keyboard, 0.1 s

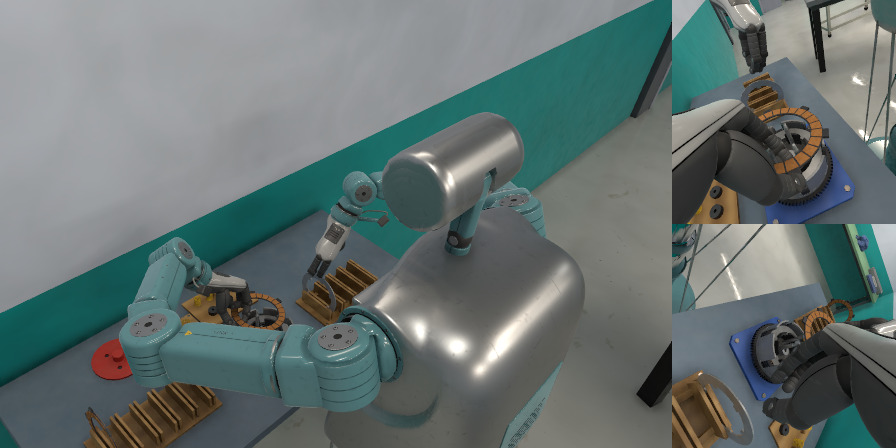R 52 961 1048, -18 96 23, -46 12 -88, 18, tips 15 30 124, 21 63 126, 4 63 125. L -128 972 871, 24 93 -29, -65 -7 -75, 8, tips 16 -31 124, 15 -63 125, 7 -45 63. Base. Camera 1142, 5 62 79, 100 -9 0

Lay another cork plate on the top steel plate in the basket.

R> d1 f3 w5 k2 e3 l1 L> d3 f13 w3 i2 e1 l2 x8
